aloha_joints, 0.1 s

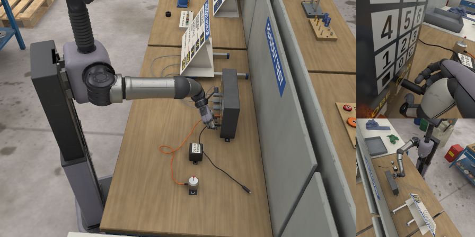R joints 84 10 50 70 67 89 16, 553 -137 48, 53 -22 -82, -39 -92 0, 12, tips 14 22 91, 14 58 91, 6 36 61, -8 34 57. Torso joints 845. Base. Camera 49 -1067 1135, 23 67 -71, 95 -32 0
[1.468, 0.166, 0.875, 1.217, 1.168, 1.550, 0.281, 0.15, 0.014, 0.022, 0.091, 0.014, 0.058, 0.091, 0.006, 0.036, 0.061, -0.008, 0.034, 0.057, 0.845, 0.000, 0.000, 0.000]

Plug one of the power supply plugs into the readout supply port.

[1.478, 0.182, 0.890, 1.249, 1.159, 1.569, 0.287, 0.15, 0.014, 0.022, 0.090, 0.014, 0.057, 0.091, 0.005, 0.036, 0.063, -0.008, 0.034, 0.058, 0.844, 0.000, 0.000, 0.000]
